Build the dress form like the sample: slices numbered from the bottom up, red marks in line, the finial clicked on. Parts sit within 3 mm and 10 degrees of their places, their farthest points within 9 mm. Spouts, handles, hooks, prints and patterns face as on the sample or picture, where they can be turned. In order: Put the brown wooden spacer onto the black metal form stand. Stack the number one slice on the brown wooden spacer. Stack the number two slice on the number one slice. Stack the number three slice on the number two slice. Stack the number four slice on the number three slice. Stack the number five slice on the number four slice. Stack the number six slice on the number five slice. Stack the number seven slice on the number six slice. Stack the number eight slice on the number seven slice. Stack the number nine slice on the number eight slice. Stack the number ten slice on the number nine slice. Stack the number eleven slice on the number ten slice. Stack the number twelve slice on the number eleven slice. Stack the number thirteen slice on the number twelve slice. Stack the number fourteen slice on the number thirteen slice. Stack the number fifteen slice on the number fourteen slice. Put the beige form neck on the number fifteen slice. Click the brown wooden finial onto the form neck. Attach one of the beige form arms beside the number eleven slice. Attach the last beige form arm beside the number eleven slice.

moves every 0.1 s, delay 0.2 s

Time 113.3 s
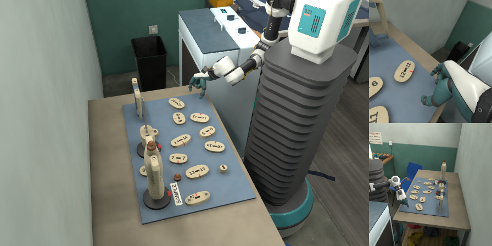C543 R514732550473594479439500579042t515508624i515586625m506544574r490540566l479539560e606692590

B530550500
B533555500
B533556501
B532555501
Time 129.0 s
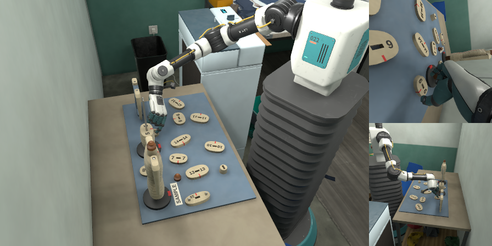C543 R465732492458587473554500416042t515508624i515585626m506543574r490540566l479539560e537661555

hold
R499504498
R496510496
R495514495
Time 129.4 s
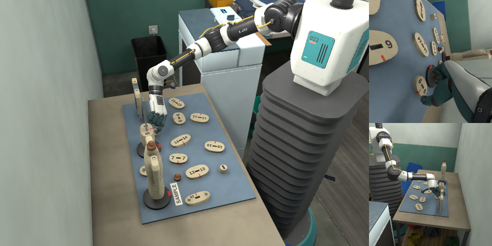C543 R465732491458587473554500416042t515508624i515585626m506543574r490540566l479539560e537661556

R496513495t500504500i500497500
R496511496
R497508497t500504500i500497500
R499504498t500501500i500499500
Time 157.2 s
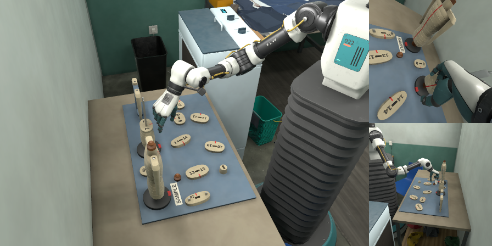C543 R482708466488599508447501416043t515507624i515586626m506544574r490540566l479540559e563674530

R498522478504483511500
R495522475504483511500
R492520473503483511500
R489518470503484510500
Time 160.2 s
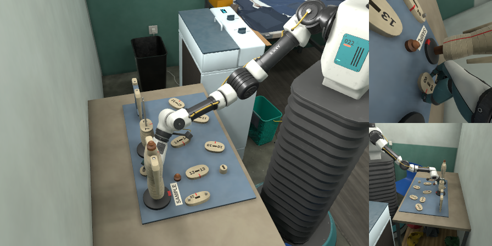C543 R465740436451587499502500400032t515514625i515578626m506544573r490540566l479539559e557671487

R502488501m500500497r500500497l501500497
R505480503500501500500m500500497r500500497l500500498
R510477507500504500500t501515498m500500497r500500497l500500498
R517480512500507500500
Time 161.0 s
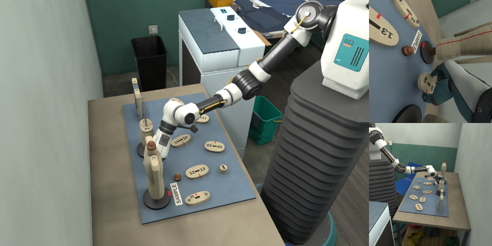C543 R470731440451587503494500400031t515515624i515577625m506544566r490540559l479540553e565680496

R514466507500517500500m500501498r499501499l500501499
R509456502500519500500
R503447498500520500500
R497441495500520500500r500502499l500501500
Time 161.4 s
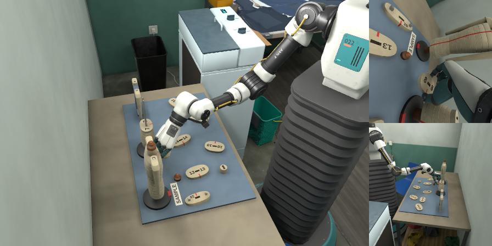C543 R477722446452587513474500403031t515515624i515577626m506544563r490541557l478541552e572686503

R494440495501519500500
R493439497501519500500
R493439501501519501500
R493440506501520501500
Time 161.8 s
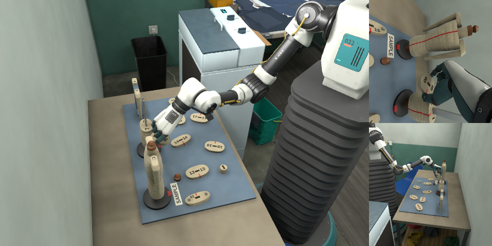C543 R477700445458587525449500414031t515515624i515577626m506545562r490543556l478542551e570684494

R493445512501520501500
R491452517501520500500
R489459521501521500500
R486467524501521500500
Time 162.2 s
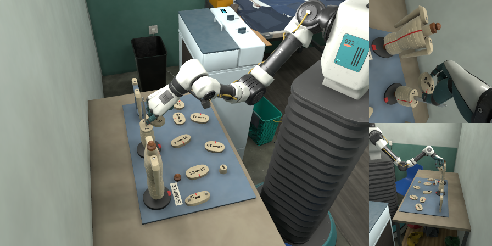C543 R473678447465587536428500430031t515515624i515577626m506545562r490543556l478542551e563676483

R484475526500521500500
R482484527500520500500
R483493525500518500500t502516498
R486502521500514500500
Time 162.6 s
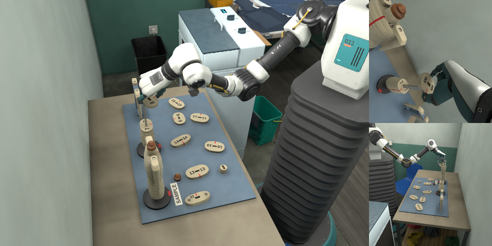C543 R468665457477586545411501454031t515515624i515577626m506545562r490543556l478542551e555667479

R491508514500509501500
R496510507500505501500
hold
R501500500500500500500
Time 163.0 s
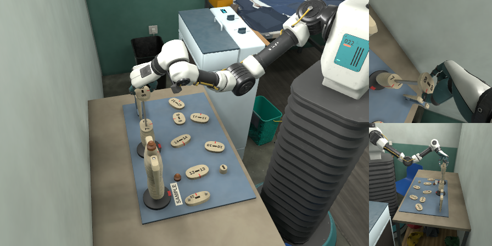C543 R462665466487587548404501473031t516515624i515577626m506545562r490543556l478542551e551662481

R502498500
hold
hold
R502500500
R502502500500498501500
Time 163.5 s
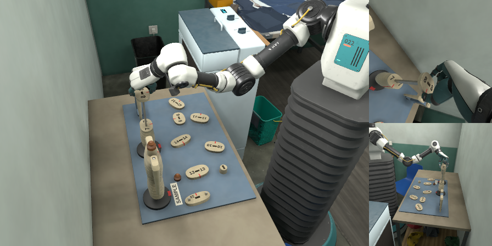C543 R461667466487587548403500474031t516515624i515577626m506545562r490543556l478542551e551663481

R502503500
R502504500
R502504500499500500500
R502505499
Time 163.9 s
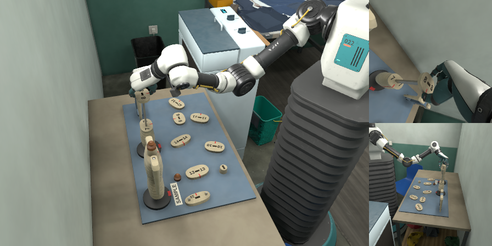C543 R461669466486587548404500472031t516515624i515577626m506545562r490543556l478542551e552664482

R501504500
R502504500
R502504500
R502504500
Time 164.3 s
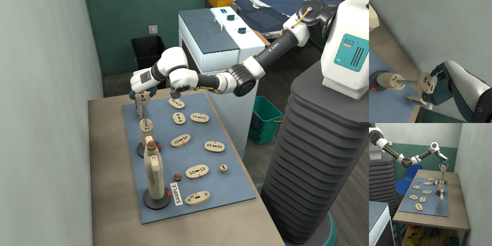C543 R461671466486587547404500472031t516515624i515577626m506545562r490543556l478542551e553665483

hold
hold
hold
R502504500
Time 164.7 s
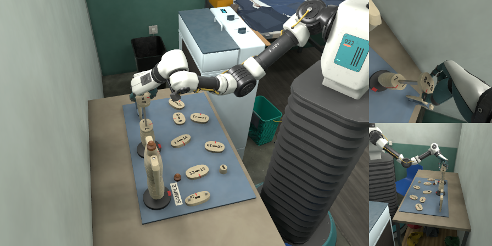C543 R461673466486587547404500472031t516515624i515577626m506545562r490543556l478542551e553666484

R502509500
R502508501497500499500
R501502501492500498500
R500498503487500497500
R501497503484500496500
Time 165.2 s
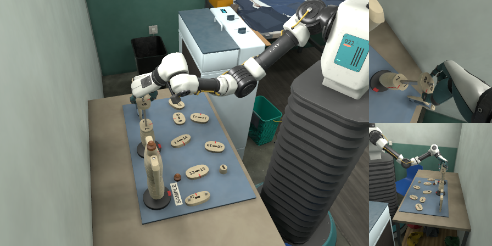C543 R462676466487588546404500472031t516515624i515577626m506545562r490543556l478542551e554667485

R501496504483500495500
R501496503482500495500
R500497503482500495500
R501497503482500495500
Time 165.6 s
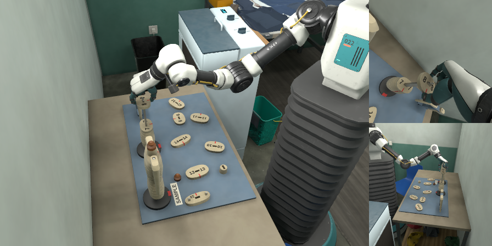C543 R461676467492596528404500472031t516515624i515577626m506545562r490543556l478542551e551667492

R501497504482500495500
R501497504482500495500
R500498504482500495500
R500498503482500495500
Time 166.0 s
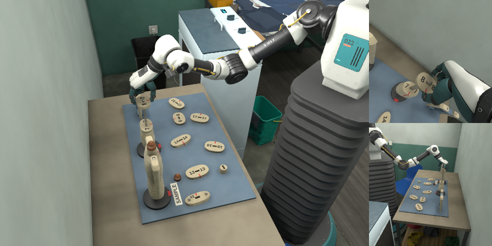C543 R461676467499600504404500473031t516515624i515577626m506545562r490543556l478542551e549665504

R501498503482500495500t500515498
R501499503483500496500
R501502502487500497500
R501509502491500498500
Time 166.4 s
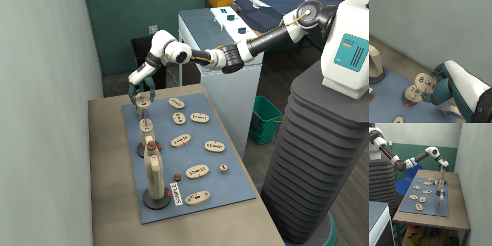C543 R461676467506598480404500473031t516515624i515577626m506545562r490543556l478542551e548662518

R502524501
R502538500
R501547499
R501547499
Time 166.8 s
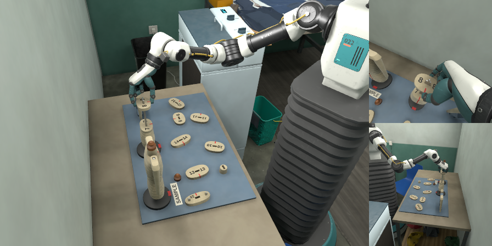C543 R461680468509594467404500473031t516516624i515577626m506545562r490543556l478542551e549661526

R501538500500500500500
R502527500
R502515500
R502510500
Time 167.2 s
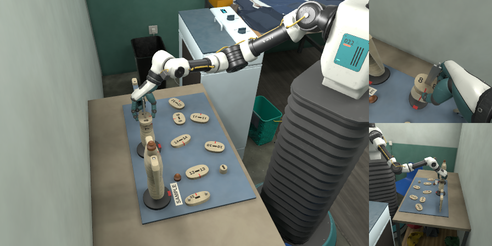C543 R461698468509594467404500473031t515516624i515577626m506545562r490543556l478542551e553667524

R501505500
hold
hold
hold
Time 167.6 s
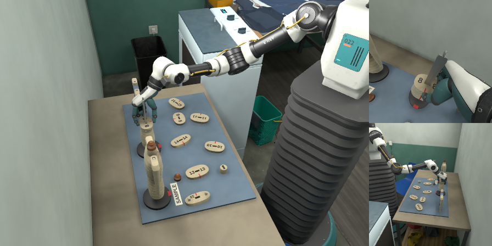C543 R461704468509594467404500473031t515516624i515577626m506545562r490543556l478542551e554669523

R502498500t500507499i501492499
R501496501t501500500i500499500
R500492504t500498500i500502500
R500488509500501500500t500499500i500501500
R502488517501506500500t499498500i500503500
